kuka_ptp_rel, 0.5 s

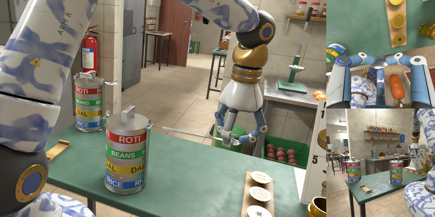R joints -1 25 -45 97 19 65 81, 434 -255 196, 0 0 -100, -66 -75 0, 27, tips 0 -22 133, 18 10 132, -19 11 133. Torso joints 496. Base. Camera -127 -288 474, 87 33 -37, 39 -92 9

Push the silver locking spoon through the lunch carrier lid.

PTP_REL {A1 -2.48, A2 -1.17, A3 0.28, A4 1.11, A5 -1.35, A6 1.39, A7 1.64}
GRIP(23.8)
